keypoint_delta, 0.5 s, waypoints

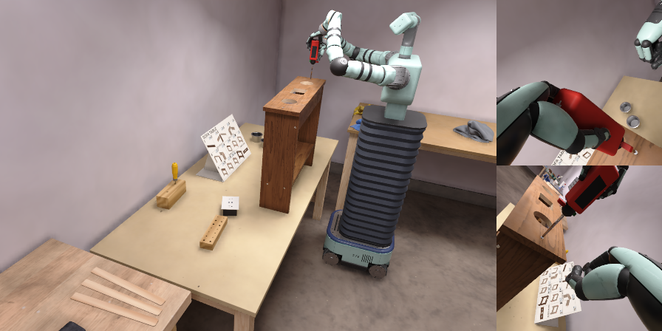R 436 439 2209, -21 96 -18, -72 -28 -63, 0, tips 29 54 86, 17 35 54, 5 34 53. L 383 337 2034, -1 99 10, 74 8 -67, 32, tips 28 -16 104, 15 -63 105, 3 -58 104. Base. Camera 1787, 2 47 88, 100 -4 0

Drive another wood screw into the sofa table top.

R498501500501499500501499500t500501500i500500500m500500500 L498513501489498507512501488t489474493i501515497m500506499 B500500500
